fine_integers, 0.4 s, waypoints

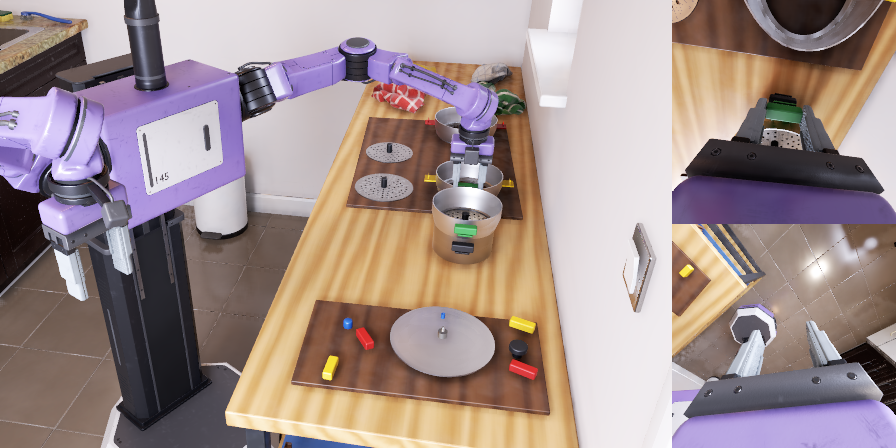R 482 -400 357, 0 0 -100, 8 -100 0, 60. L 491 539 119, -1 3 -100, 86 50 1, 47. Base. Camera 1181 -736 871, -56 64 -52, 75 66 0
48158,-40025,35740,-31365,-1313,64,6031,49116,53911,11934,-15568,-27055,-376,4735,0,0,0

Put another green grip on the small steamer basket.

48285,-39949,35777,-31437,-1312,35,6031,49036,54066,12754,-15531,-27024,-277,3733,5,0,-5
